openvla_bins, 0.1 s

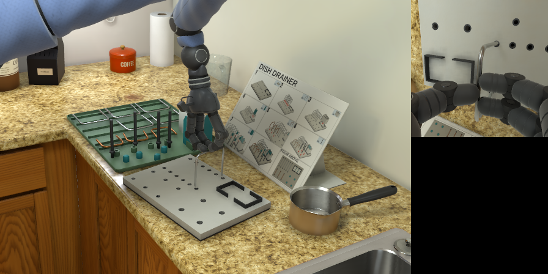R 13 37 1585, 15 97 21, -63 -6 77, 0, tips 0 -12 159, 15 9 160, -15 9 160. Base. Camera 839, 4 -90 -43

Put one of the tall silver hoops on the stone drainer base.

129 129 128 128 128 128 0 128 128 128 128 128 128 128 128 128 128 128 128
